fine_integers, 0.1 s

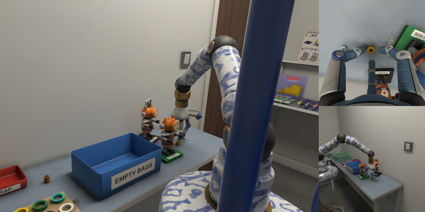R 593 -166 855, -1 -1 -100, -10 100 -1, 37, tips 0 -26 146, 23 13 146, -23 13 146. Base. Camera -282 422 1305, 85 -45 -28, -46 -89 6
59301,-16552,85526,1531,-31320,85,3717,0,-2646,14609,2323,1334,14577,-2290,1334,14594,0,0,0

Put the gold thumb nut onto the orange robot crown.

59478,-16443,85327,1617,-31391,138,3246,0,-2346,14509,1923,1134,14477,-1790,1034,14494,-8,-1,0
